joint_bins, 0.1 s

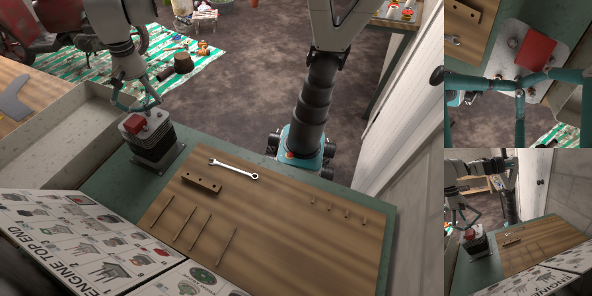R joints 90 83 -80 114 91 -96 137, 477 -490 169, 1 -1 -100, -28 -96 0, 6, tips 0 -8 166, 11 2 166, -6 8 166. Torso joints 318. Base. Camera 905 -74 662, -57 -25 -78, -32 94 -7

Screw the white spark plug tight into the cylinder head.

127 128 129 127 128 127 138 15 128 128 128 128 128 128 128 128 128 128 128 128 128
